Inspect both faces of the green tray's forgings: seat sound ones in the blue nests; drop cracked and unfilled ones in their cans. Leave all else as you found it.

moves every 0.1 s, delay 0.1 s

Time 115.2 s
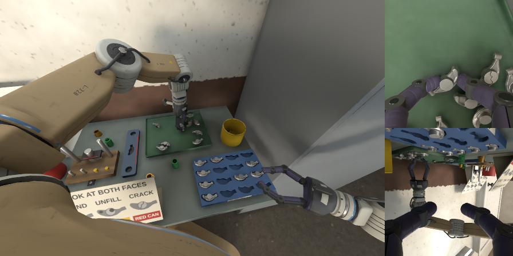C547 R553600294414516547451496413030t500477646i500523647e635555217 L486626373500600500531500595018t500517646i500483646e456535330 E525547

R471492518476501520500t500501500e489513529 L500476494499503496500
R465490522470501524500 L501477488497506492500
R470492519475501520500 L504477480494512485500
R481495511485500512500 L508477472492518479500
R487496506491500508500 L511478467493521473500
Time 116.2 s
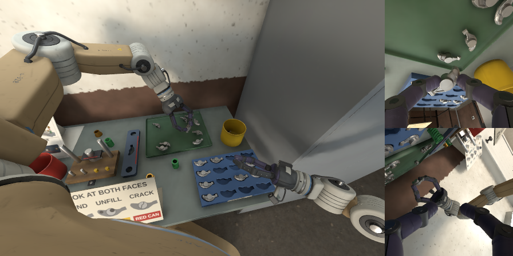C547 R535596306410502543467434433028t500478646i500522647e626566233 L497606349557578475567473569018t500517646i500483646e413535329 E525547

R491497504494500505500 L516486463503516464500
R493498503496500504500 L517487462505514463500
R494498502498500503500 L517487461506511462500
R495498502498500502500 L518488460507509462500
R495498502497500502500 L519489462507506464500
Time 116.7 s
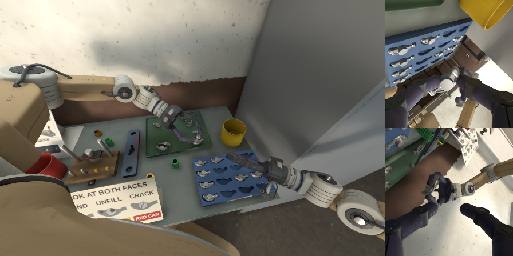C547 R531595308409499542473426439028t500478646i500522647e623568236 L507598328587530461547425547018t500517646i500483646e402551323 E525547

R495498502497499502500 L520490465507504468500
R495498502498499502500 L518493472505502476500
R495498502498500502500 L515495480503501484500
L509497489501500491500
hold
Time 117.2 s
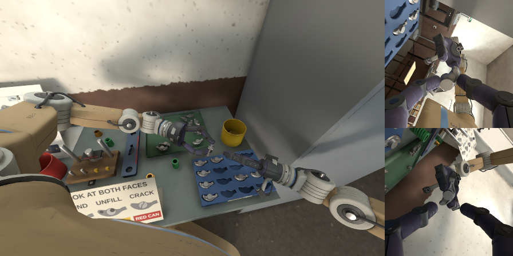C547 R528595310409498541475422442028t500478646i500522647e622569238 L515594316591501458519410538018t500517646i500483646e405563321 E525547

hold
hold
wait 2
R501498498 L502499499
hold
hold
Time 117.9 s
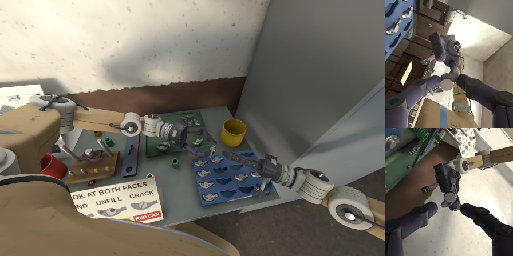C547 R528595310409498541475422442028t500478646i500522647e622569237 L516594316591499458517409539018t500517646i500483646e405564321 E525547

hold
R490499501500501501500
R481499503500502502500
R480498504
R484498505e490502512
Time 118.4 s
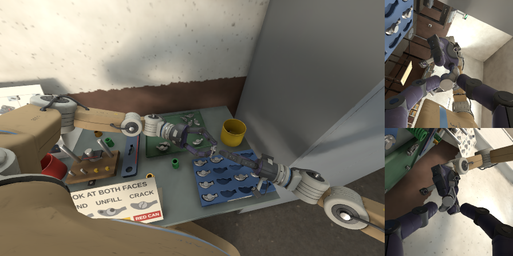C547 R523594311410496543476422442028t500478646i500522647e619572240 L516594316591500458517409539018t500517646i500483646e405564321 E525547

R490498504
R493498502t500505500i500494500
R496499501
R497499500t500505500i500494500
Rt500505500i500494500
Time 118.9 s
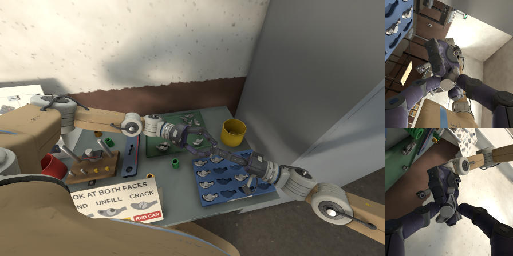C547 R519595313410497543476422443020t500481646i500518647e616572243 L516595316591500458517409539018t500517646i500483646e405564321 E525547

Rt500506500i500499500
Rt500504498i500493497
Rt500508496i500487494
Rt500511495i500482492 Lt500492497i500511497
Lt500497499i500504499
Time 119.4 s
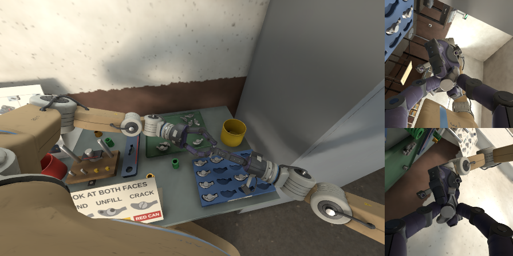C547 R519595313410497543476422443016t500483646i500515646e616572243 L516595316591500458517410539018t500518646i500483646e405564321 E525547

Ri500484494 Lt500501500i500499500
Ri500485494 Lt500503500i500497500
Lt500504500i500497500
hold
Li500498500
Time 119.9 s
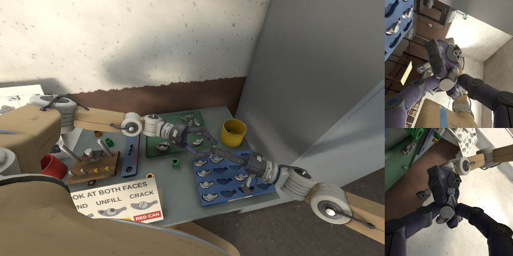C547 R519595313410497543476422443016t500483646i500515646e616572243 L516595316591500458517409539024t500521646i500480646e405564321 E525547

Li500498500
hold
L500499499i500498500
R501498498 L498499500
R508499495 L492499502
R516500491501500499500 L485499506500500501500
R520501489504500492500 L479500512500500506500t500501500
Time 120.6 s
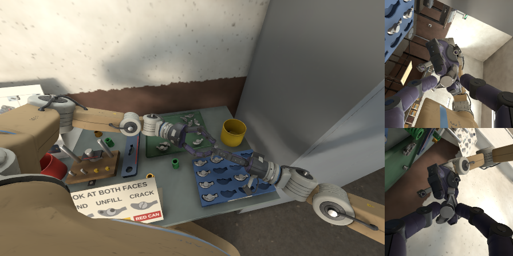C547 R522595311410497543475422442015t500483646i500515646e618572240 L513595317591500459518410539028t500522646i500478646e403563320 E525547

R519502489507499483500 L475502518499500513500t500500501i500499501
R518504489511498473500 L470505525497498522500t500496499i500504499
R517506488514495466500 L467507530496497528500t500499500i500501501
R517507488515492462500 L465507533495496532500
R516508488514489461500e503448511 L465508534496494534500
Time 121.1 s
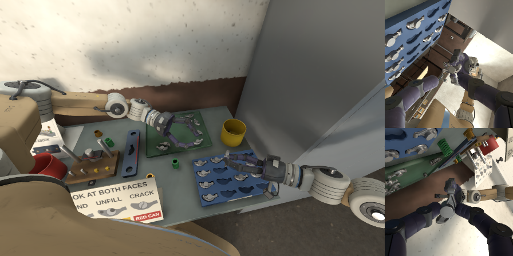C547 R531599306414531540449454427015t500483646i500515646e627553239 L497599331587532461548425545026t500521646i500478647e397550320 E525547

R515508489514486461500e495446517 L465509535497492535500t500501500
R514508489513482461500 L466509535498490535500
R513509489510479462500 L467510534498488535500
R512509490508478463500 L468510533500486534500
R511510490506475464500 L469511533501485534500
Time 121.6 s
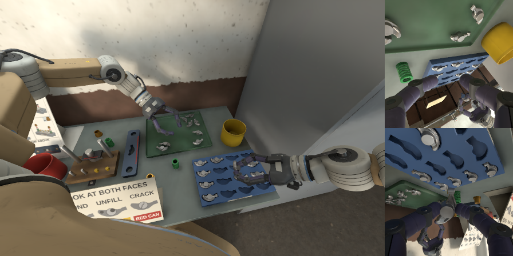C547 R539605301439574528463505407015t500483646i500515646e620528248 L479606349561574473571464561027t500522646i500478647e402536324 E525547

R510510490504473465500 L469512533503484533500e535476513
R509511491501472467500 L470512532505483532500
R509512491499470468500 L470513533507482531500
R509512491496471471500e441478525 L473514530507483528500
R508513491494473474500e440486522 L476515527508484526500
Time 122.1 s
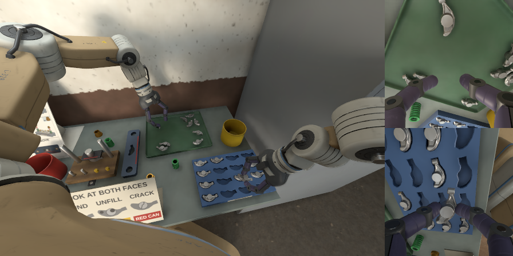C547 R545612296481598509520513403015t500483646i500515646e595511262 L462613367520598491559495581027t500522646i500478647e418527329 E525547

R506513493494479481500 L483514520507488520500
R504511495496486488500t500512495i500486495 L489511512506492513500
R502506497498493494500 L495506505504496507500
R500501498499498498500 L499502500
R500499498
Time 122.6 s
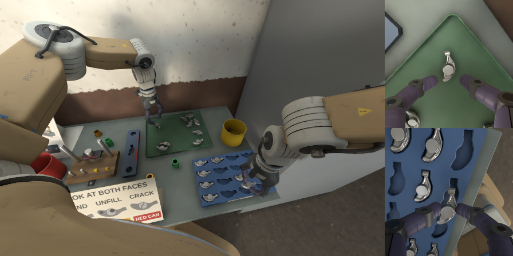C547 R548617294500600500542500409015t500484646i500516647e581510267 L455618373500600500548500588027t500522646i500478647e427528331 E525547

hold
hold
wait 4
R503503498500499500500 L500506498
R504507498500498500500 L500513498
R503511498 L500516498
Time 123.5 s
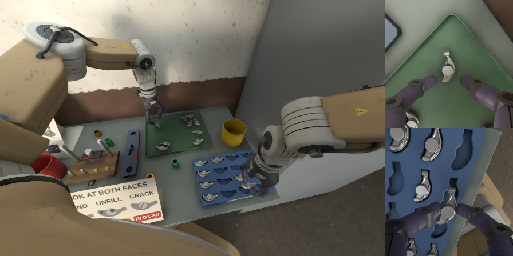C547 R548618294500600500543500410015t500484646i500516647e581511267 L455620373500600500549500587027t500522646i500478647e427530331 E525547

R501511499 L500513498
R500509498e503514505 L500509498
R501507499t500508497i500488496e505514504 L500507498t500495500i500506500
R501504499t500503499i500496499 L501504498
R501502499t500499500i500501500 L500502498t500495500i500506500
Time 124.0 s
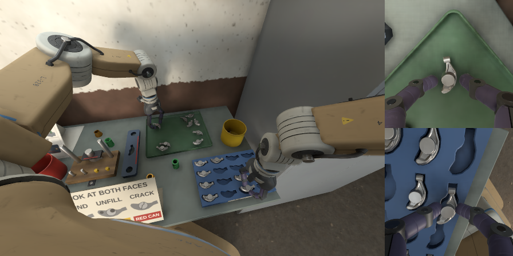C547 R549624294500600500544500410016t500484646i500516647e582517269 L455627373500600500548500587022t500519646i500481647e428534332 E525547

R500500498t500497500i500503500 Lt500495500i500506500
Rt500496500i500504500 Lt500498499i500504498
Lt500495498i500509496
Ri500503500 Lt500491496i500514494
R500497499t500499500 Lt500490496i500515494
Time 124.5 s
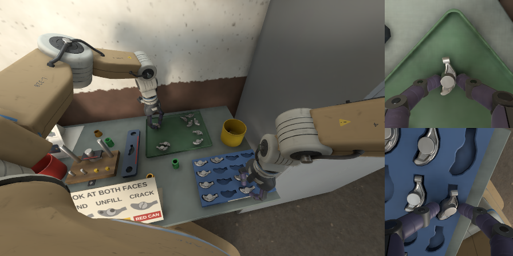C547 R549624294500600500544500410025t500479646i500520647e582517269 L455628373500600500549500587016t500517646i500484646e428534332 E525547

R500491499 Lt500490496
R502485497t500499500 Li500515494
R507486489
R511492482 Lt500490496i500516494
R509499485
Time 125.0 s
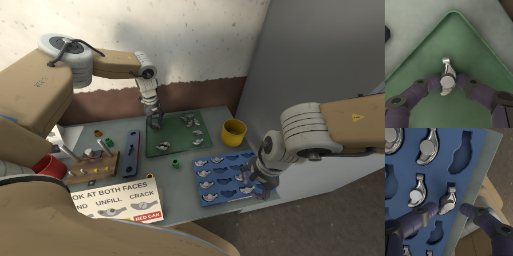C547 R550620291500600500544500410027t500478646i500522647e586513266 L455628373500600500549500587015t500516645i500485646e428534332 E525547

R504502494
R501503499
R500502500
R500502500
R501502501
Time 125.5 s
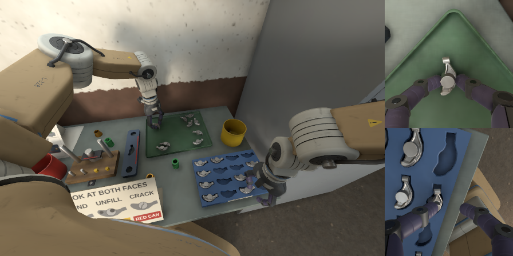C547 R552621289500600500544500410027t500478646i500522647e587514267 L455628373500600500549500587015t500516645i500485646e428534332 E525547

R501502501
R502503500
R501501499t500498501
R500498499t500499501
R494494506
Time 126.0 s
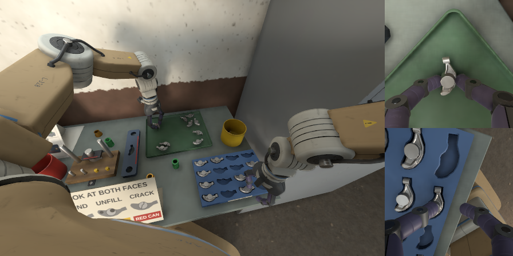C547 R552622290500600500544500410028t500477646i500522647e586515267 L455628373500600500549500587015t500516645i500485646e428534332 E525547

R490493511
R491495509
hold
R500498499 L501498498
hold
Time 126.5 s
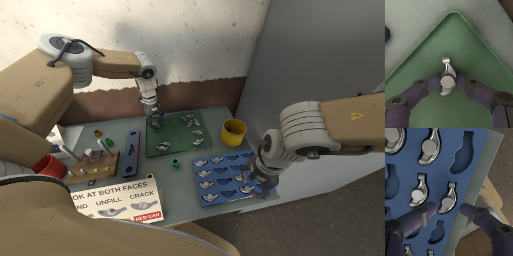C547 R549620294500600500544500410028t500477646i500522647e583514268 L455628373500600500548500587015t500516645i500485646e428534332 E525547

R501498499501501501500 L501496498
R502496499503503504500 L500489498
R503493498505506509500 L501480497
R505489497507511515500 L505475494499504498500
R506488496508516521500 L512474488497509496500
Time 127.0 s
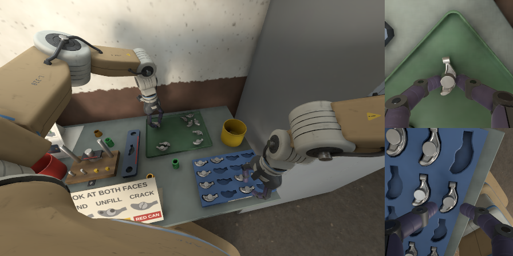C547 R550618294492600505538508408028t500477646i500522647e594514264 L456623373500600500549500587015t500516645i500485646e427530331 E525547

R506487496509517524500 L522474479496517492500
R506487496508517526500 L531474471495524488500
R506487497506516527500e552525458 L536475466495530485500
R506488497505515527500 L540477463495532483500
R506488497504515528500 L542478462497533481500
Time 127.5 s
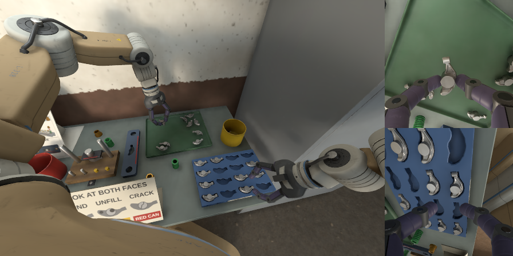C547 R551612293454585525501528404028t500477646i500522647e623524244 L470610361517598490578493562015t500516645i500485646e422524329 E525547

R505489497503514529500 L542479462498532480500
R505489497502512530500 L542480461500532478500e496500499
R505489497501511530500 L542481461501531477500e496500499
R505489498500510529500 L542481462503530476500e498504500
R504490498499508529500 L541483463505528475500
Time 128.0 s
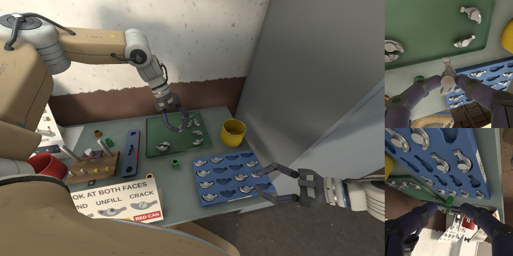C547 R553605293426553541465522409028t500477646i500522647e635542222 L492600341541587473591461512015t500516645i500485646e419524329 E525547

R504491498499506527500 L540483464506526475500
R503492498499505524500 L537485466506524476500
R502494498499503519500 L529488473505518480500
R500495499500502514500 L520492481503512486500
R499497499500501508500 L510496490502506492500
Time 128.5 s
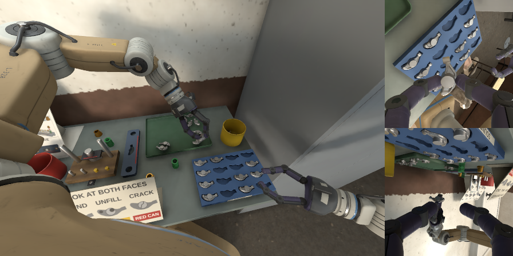C547 R555601293414519548451501413028t500477646i500522647e635553216 L512592325558571461566430472015t500516645i500485646e419528330 E525547

R499498499
hold
hold
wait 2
R498499500 L499499500
L498499500
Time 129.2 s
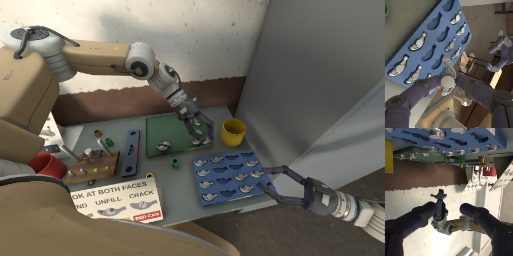C547 R555600293414517548451500413028t500477646i500522647e635554216 L513592324560570460564429470015t500516645i500485646e419529330 E525547

hold
hold
hold
L502502497504503501500
L505506495510507503500
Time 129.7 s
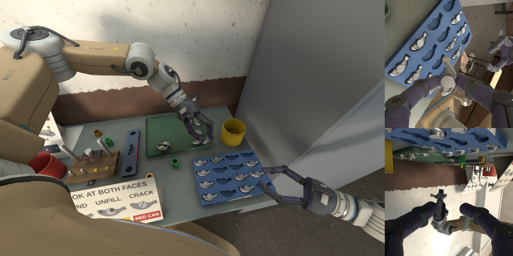C547 R554600293414517548451500413028t500477646i500522647e635554216 L513593324558572461564431466015t500516645i500485646e419529330 E525547

L510511491516511507500
L514515488521515509500
L516520485523520511500
L517522484524523514500
L517524484524524516500
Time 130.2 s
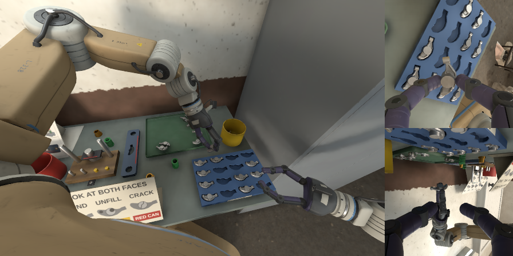C547 R554601293414517548451500413028t500477646i500522647e635554216 L519603319535590475557459429015t500516645i500485646e442520330 E525547

L517524484522524516500
L516524484519524516500
L513521486515521515500
L510517490511517511500
L506513493507511508500
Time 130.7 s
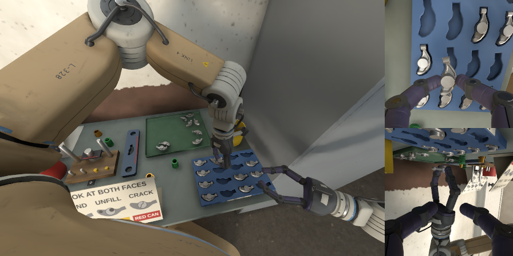C547 R554601293414517548451500413028t500477646i500522647e634554216 L526615313504600497530496405015t500516645i500485646e475517318 E525547

L502507496504505504500
R498498500
hold
hold
hold
hold
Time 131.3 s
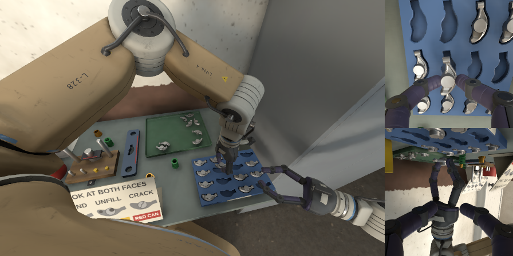C547 R554600293414517548451500413028t500477646i500522647e635554216 L527617312500600500526500403015t500516645i500485646e480518315 E525547

L497503500500501500500
L495507500
L496511500
L497511499
L499509499
L499507499t500492497i500512495
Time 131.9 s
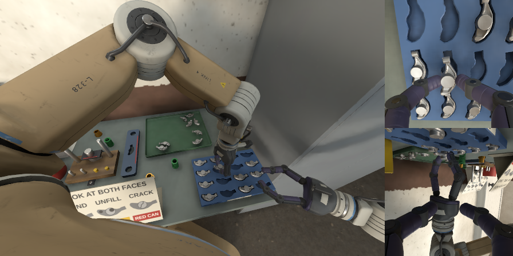C547 R554600293414517548451500413028t500477646i500522647e635554216 L526622312500600500525500403015t500516645i500485646e480521316 E525547

L499505500t500497499i500504499
L498502500t500501500i500499500
Lt500503500i500497500
Lt500504500i500496500
Li500496500
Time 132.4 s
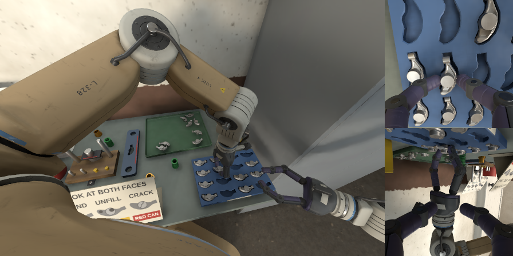C547 R554600293414517548451500413028t500477646i500522647e635554216 L526624312500600500525500403021t500519646i500482647e480522316 E525547

Lt500502500
L499498499t500501500
L498491500500499500500
L497484501500495500500t500503501i500498500
L492483503500484499500
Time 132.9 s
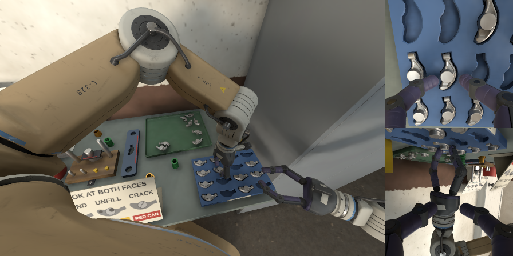C547 R554600293414517548451500413028t500477646i500522647e635554216 L526622312500600500526501403026t500521646i500479647e479520316 E525547

L487487505500473499500t500502500
L482490509500461500500e483497511
L479491511499453500500
L478493511499449500500
L477495511500447500500
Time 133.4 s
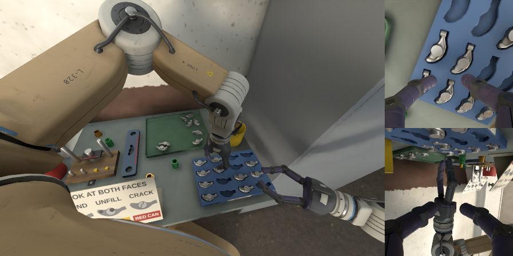C547 R554601293414517548451500413028t500477646i500522647e635554217 L518617317501600500577499436030t500524646i500477647e469520323 E525547

L478496511500448501500
L478496511500449501500
L478496511500448500500
L477497512500447500500
L477497512500448500500e480501506
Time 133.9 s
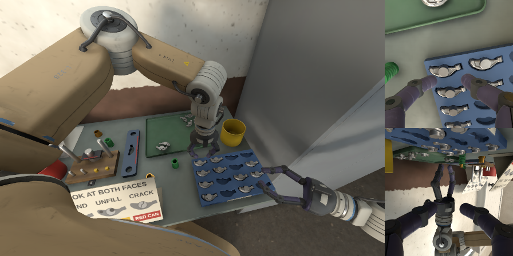C547 R554601293414517548451500413028t500477646i500522647e635554216 L506615323501600500595499532030t500524646i500477647e457523328 E525547

L477498511500448501500e481495504
L478498511500449501500e481497504
L478498512500448500500e479503505
L478498511500448500500e481499503
L478499511500449500500e482498502
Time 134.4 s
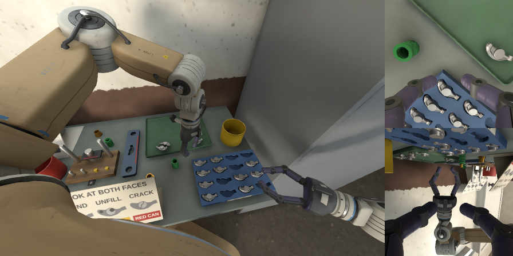C547 R554601293414517548451500413028t500477646i500522647e635554216 L496615329500600500540500592030t500524646i500477647e446522330 E525547

L478499512500448500500e481501502
L477500512500448500500
L477500511500447501500e480503502
L477500511500447501500e484499500
L478500511500448500500e482501500
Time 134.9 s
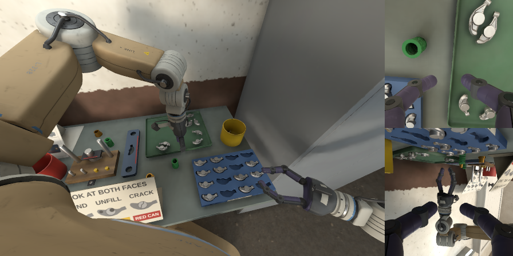C547 R554601293414517548451500413028t500477646i500522647e635554216 L485615335500600500450500586030t500524646i500477647e436523331 E525547

L479500511500449500500e482504500
L478501512500448500500
L478502512500448500500e483504499
L479503511500451500500e487500498
L481503509500455500500
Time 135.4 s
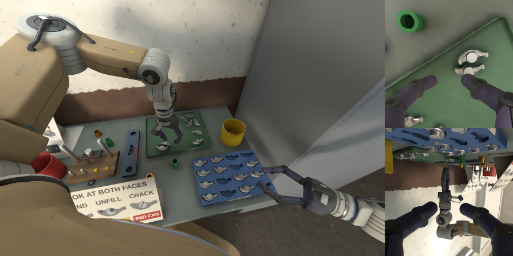C547 R554601293414517548451500413028t500477646i500522647e635554216 L475616341500600500401500513030t500524646i500477647e426524330 E525547

L485505507500465500500
L490505504500476500500
L495503502500488500500
hold
hold
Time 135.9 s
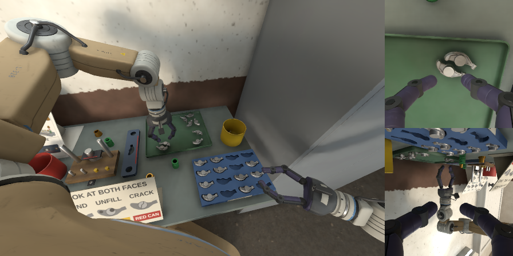C547 R554600293414517548451500413028t500477646i500522647e635554216 L469618344500600499405500467030t500524646i500477647e422526330 E525547

hold
hold
L500507499
L500515499501501500500
L500516498
L500511499
